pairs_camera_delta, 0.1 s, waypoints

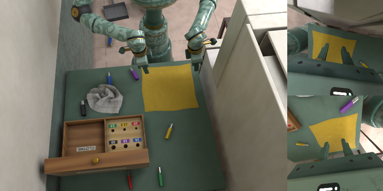R 13 -136 1279, 23 48 85, -6 -86 50, 40. L 253 -150 1290, 17 47 86, 6 87 -49, 40. Base. Camera 2086, -2 -50 -87

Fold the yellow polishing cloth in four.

R: position x=+0 y=+14 z=+25 rotation rx=+0.0 ry=-0.1 rz=+0.0 | L: position x=+1 y=+14 z=+25 rotation rx=-0.2 ry=-0.7 rz=-0.4 | base forward=+0 left=+0 turn_left=+0.1
